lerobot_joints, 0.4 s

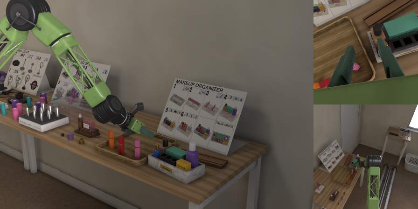R joints 9 42 103 95 39 45, 988 -1 135, 59 54 -61, 68 -74 0, 46. Torso joints 552. Base. Camera 1181 -1486 745, -10 95 -31, 99 11 0
{"j1.pos": 9.4, "j2.pos": 42.0, "j3.pos": 103.2, "j4.pos": 95.0, "j5.pos": 38.9, "j6.pos": 45.5, "grip.pos": 45, "t1.pos": 551.7, "forward.pos": 0.0, "left.pos": 0.0, "turn_left.pos": 0.0}

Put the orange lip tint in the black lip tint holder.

{"j1.pos": 5.1, "j2.pos": 37.2, "j3.pos": 115.6, "j4.pos": 110.7, "j5.pos": 36.1, "j6.pos": 33.3, "grip.pos": 45, "t1.pos": 551.7, "forward.pos": -0.1, "left.pos": 0.1, "turn_left.pos": 0.0}
